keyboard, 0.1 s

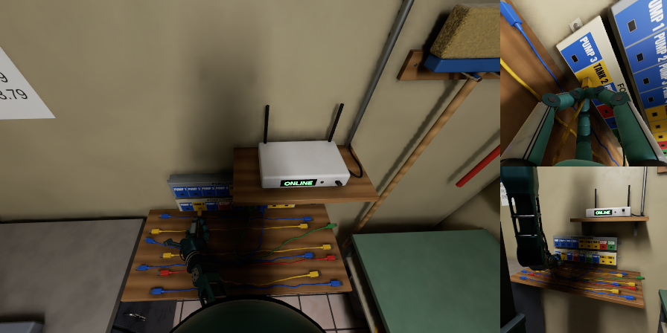R -208 778 430, -4 15 99, 86 -50 11, 0, tips 0 -6 153, 8 5 151, -8 5 153. Base. Camera 1733, 0 73 68, 100 0 0

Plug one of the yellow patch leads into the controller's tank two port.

> w4 z17 B 0 0 0.1
